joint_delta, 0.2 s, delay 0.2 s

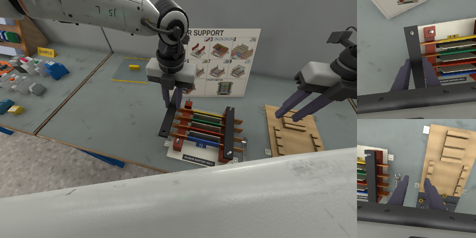R joints 81 92 -69 128 98 -99 -121, 309 -391 140, 0 0 -100, -38 -92 0, 41. L joints 114 3 -114 89 -65 71 54, 427 -29 108, 1 1 -100, -38 -93 -1, 30. Torso joints 326. Base. Camera 138 -10 473, 52 -7 -85, -14 -99 0

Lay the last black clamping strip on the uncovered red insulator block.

R500501500500500501500500 L494435516477506496544470 B500500500
